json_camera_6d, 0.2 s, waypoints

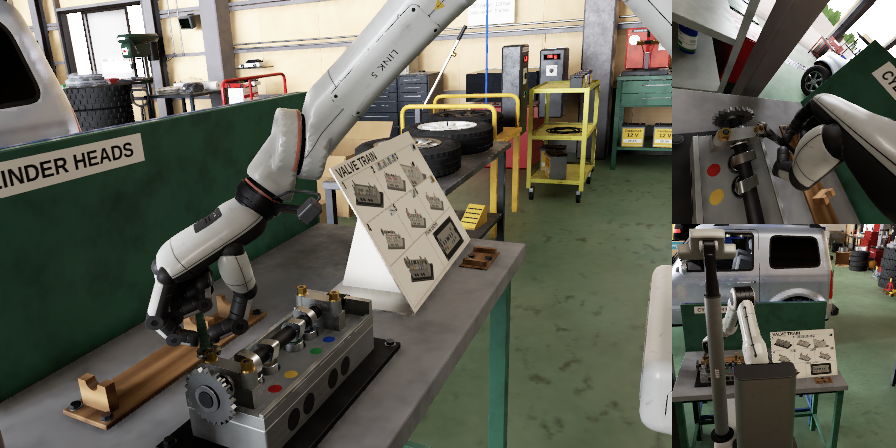R -175 158 775, -2 95 32, -95 8 -29, 0, tips 25 52 154, 26 82 156, 9 64 89, -14 62 79, -31 59 72. Base. Camera 476, -6 -95 -29
{"arm": {"position": [-0.175, 0.158, 0.775], "rotation": [0.304, 0.310, -0.901, -0.953, 0.077, -0.294], "gripper": 0.000, "thumb": [0.025, 0.052, 0.154], "index": [0.026, 0.082, 0.156], "middle": [0.009, 0.064, 0.089], "ring": [-0.014, 0.062, 0.079], "little": [-0.031, 0.059, 0.072]}, "base": [0.000, 0.000, 0.000]}

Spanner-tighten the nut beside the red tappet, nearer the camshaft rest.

{"arm": {"position": [-0.175, 0.157, 0.777], "rotation": [0.284, 0.317, -0.905, -0.959, 0.072, -0.275], "gripper": 0.001, "thumb": [0.026, 0.062, 0.149], "index": [0.028, 0.070, 0.150], "middle": [0.009, 0.064, 0.089], "ring": [-0.015, 0.062, 0.079], "little": [-0.031, 0.059, 0.072]}, "base": [-0.001, 0.000, 0.000]}
